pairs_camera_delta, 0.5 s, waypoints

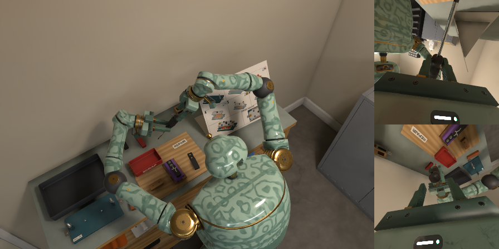R -31 -50 1238, -49 54 69, -2 78 -63, 55. L -88 10 1323, 96 15 21, -1 -79 61, 26. Base. Camera 1269, -6 -60 -79

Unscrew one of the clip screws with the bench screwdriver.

R: position x=-35 y=+41 z=+63 rotation rx=+0.4 ry=+0.0 rz=+0.6 | L: position x=+0 y=+0 z=+0 grip=-26
